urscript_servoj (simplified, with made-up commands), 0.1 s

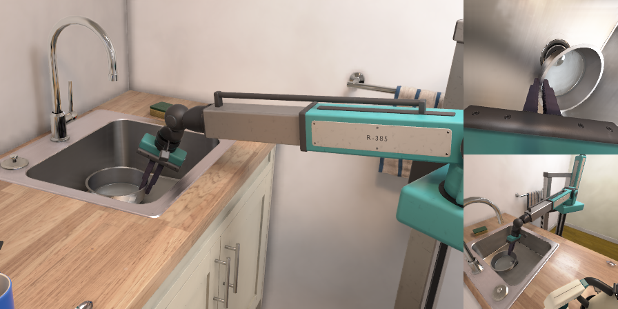R joints 69 81 243 0 -57 -110, 356 -810 39, 15 -39 -91, 62 -68 39, 9. Torso joints 618. Camera 1121 375 787, -62 -67 -41, -74 67 5
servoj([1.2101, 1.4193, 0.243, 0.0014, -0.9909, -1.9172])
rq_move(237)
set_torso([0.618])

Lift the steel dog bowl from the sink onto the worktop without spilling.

servoj([1.2089, 1.4412, 0.237, -0.0031, -1.0057, -1.9180])
rq_move(253)
